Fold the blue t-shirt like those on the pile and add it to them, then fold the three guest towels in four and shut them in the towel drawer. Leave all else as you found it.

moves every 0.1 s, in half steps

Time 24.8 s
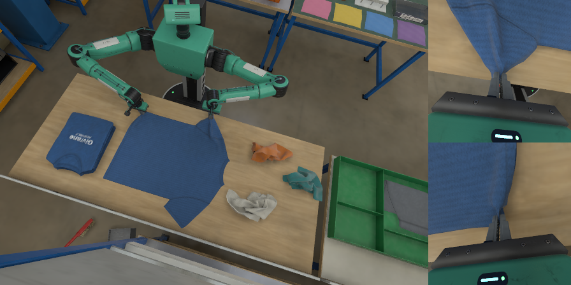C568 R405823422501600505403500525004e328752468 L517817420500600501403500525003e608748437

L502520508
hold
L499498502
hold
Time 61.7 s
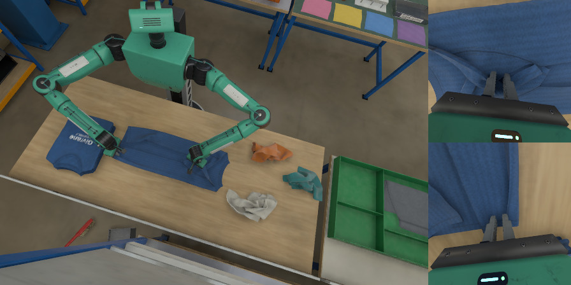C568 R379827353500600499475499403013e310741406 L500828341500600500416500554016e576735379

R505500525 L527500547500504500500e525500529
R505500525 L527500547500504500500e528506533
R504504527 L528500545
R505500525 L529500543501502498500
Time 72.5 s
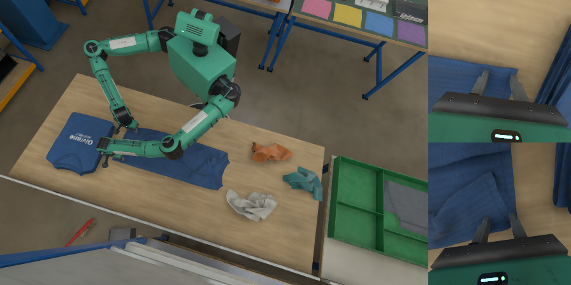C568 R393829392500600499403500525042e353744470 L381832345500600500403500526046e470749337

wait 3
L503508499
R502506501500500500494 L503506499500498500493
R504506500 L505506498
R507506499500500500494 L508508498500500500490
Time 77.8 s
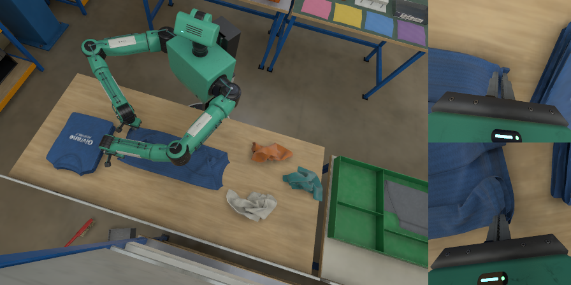C568 R400817390497600501403497525003e355738465 L388818343496600501403496525007e481741328

R520452497500500504500e507468483 L520450497501500503500e519470490
R525440495502500505500 L524442497501500503500
R531434494 L530432496502500505500
R536432492503500504500 L535430494502500505500
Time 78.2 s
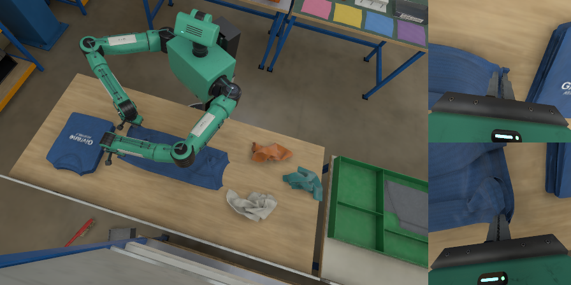C568 R404806389494600501403494525003e356730462 L392808343494600501403494525007e487734324

R541430492502500505500 L539432491502500505500
R543432492502500505500 L541432492502500505500e544464481
R546436491502500505500 L546434491502500505500
R548438487502500505500e529456459 L549436490502500505500
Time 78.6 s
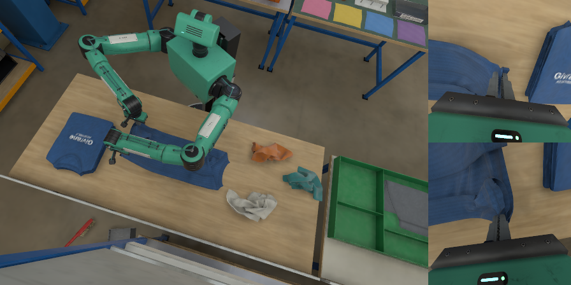C568 R413790387490599502404490525003e361722455 L401791340489599502404489525007e498726319

R552442487502500505500 L551442489502500505500
R554446488502500505500 L554446488503500504500
R552450487502500505500 L554452488503500504500
R550456488502500505500 L550456488502500505500
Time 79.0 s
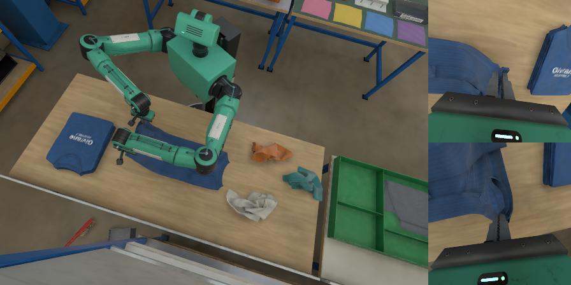C568 R425778384485599504404485525003e368713446 L413780337485599504404485525007e512721315

R541468492 L539466491
R530476496501500503500 L530476496502500501500
R514488499 L514486499
hold
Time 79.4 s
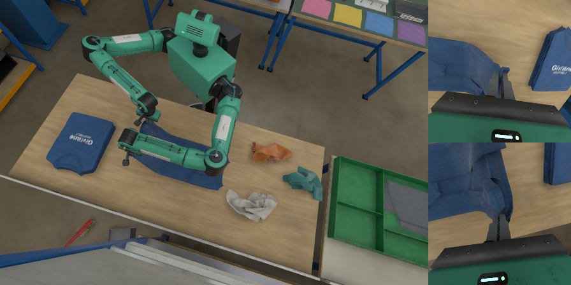C568 R431773382483598504405483524003e373709441 L419774336483598505405483525007e520720314

hold
L500498504
hold
hold
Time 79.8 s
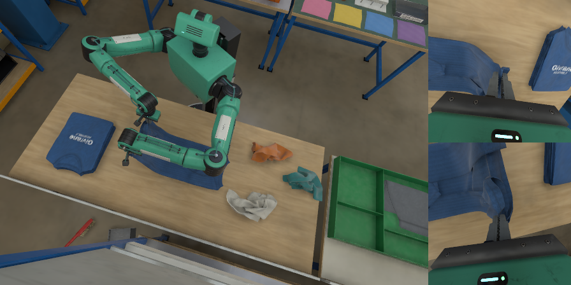C568 R431773382483599504405483525003e373709441 L419774336484599505405483525007e520720314

R500498504
L500498504
hold
hold
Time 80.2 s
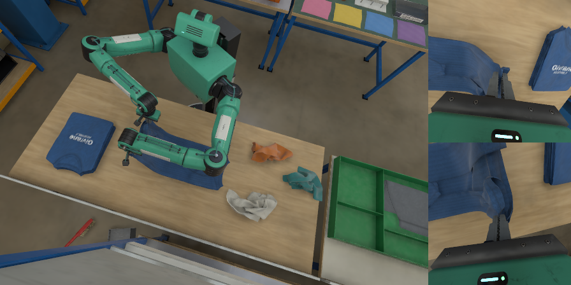C568 R431773382483599504405483525003e373709441 L419774336484599505405483525007e519720314

hold
hold
B498503500
B493511500
L504496502499500502500 B488522500
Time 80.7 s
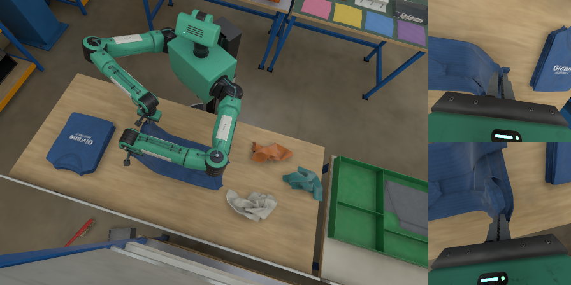C568 R432773382484599504405483525003e375709441 L420775336484599505405483525007e522720313

B482532500
R510496499 B477540500
B473547500
B470552500
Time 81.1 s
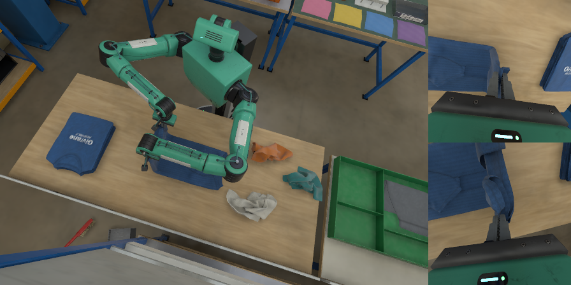C568 R455773376484599504405483524003e393709436 L443774330483598504405483525007e541720308

B468555500
B468556501
B468556501
B469553500
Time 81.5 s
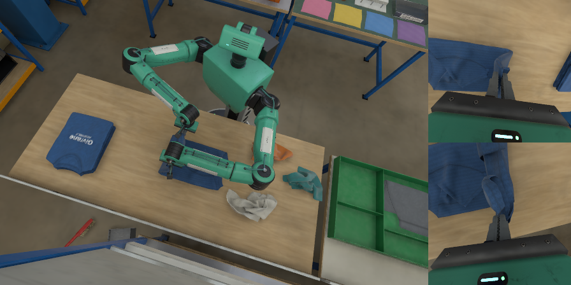C568 R479773370483599504405483524003e421709429 L467774323483598504405483525007e568720301

B472548500
L497498505 B477541501
B481534500
B486524500
